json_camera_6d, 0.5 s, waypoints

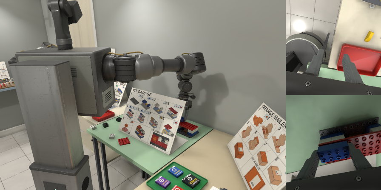R 251 145 1304, -9 97 22, 67 22 -71, 63. L -414 89 1454, 3 94 33, 74 -25 63, 41. Base. Camera 652, -4 -94 -33
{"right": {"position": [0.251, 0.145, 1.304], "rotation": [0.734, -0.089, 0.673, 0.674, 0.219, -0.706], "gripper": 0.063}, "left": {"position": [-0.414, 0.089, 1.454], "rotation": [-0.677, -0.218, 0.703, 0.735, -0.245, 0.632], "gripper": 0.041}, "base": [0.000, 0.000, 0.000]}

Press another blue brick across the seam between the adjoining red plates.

{"right": {"position": [0.251, 0.152, 1.307], "rotation": [0.734, -0.090, 0.673, 0.674, 0.220, -0.705], "gripper": 0.053}, "left": {"position": [-0.414, 0.089, 1.454], "rotation": [-0.677, -0.218, 0.703, 0.735, -0.245, 0.632], "gripper": 0.041}, "base": [0.000, 0.000, 0.000]}
